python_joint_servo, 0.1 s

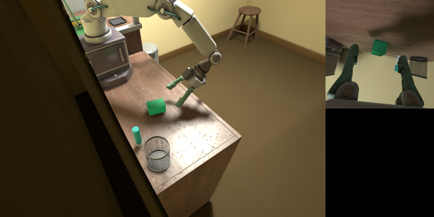R joints -35 82 55 -28 85 -26, 391 150 64, -21 -72 -66, 96 -27 -1, 100. Camera 838 -151 572, -60 32 -74, 53 85 -6
arm.servo_j([-0.611, 1.429, 0.961, -0.490, 1.482, -0.462])
arm.gripper.move(0.100)

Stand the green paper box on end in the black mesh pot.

arm.servo_j([-0.595, 1.447, 1.011, -0.511, 1.419, -0.431])
arm.gripper.move(0.066)
